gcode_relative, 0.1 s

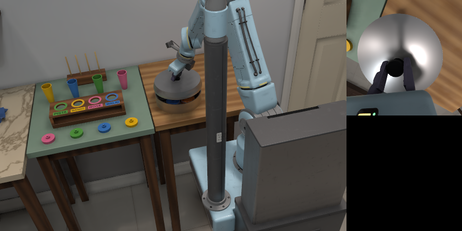R 508 167 985, 28 26 -93, 68 -74 0, 33. Base. Camera -740 396 1798, 77 -12 -63, -21 -97 -8

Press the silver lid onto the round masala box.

G91 G1 X0.0 Y0.0 Z0.0 A0.0 B0.0 C0.0 S0.3
